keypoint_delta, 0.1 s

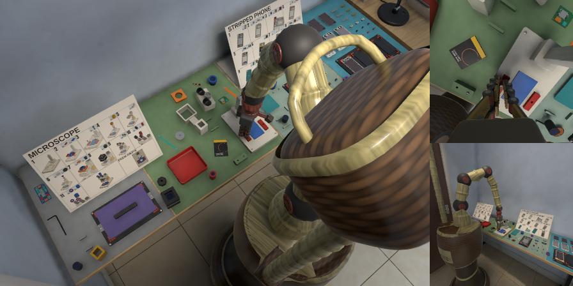R 163 1243 694, 0 100 0, 35 0 94, 7. Base. Camera 2092, 3 89 46, 100 -3 0

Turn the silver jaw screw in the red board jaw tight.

R503501501493499513506499488 B500500500
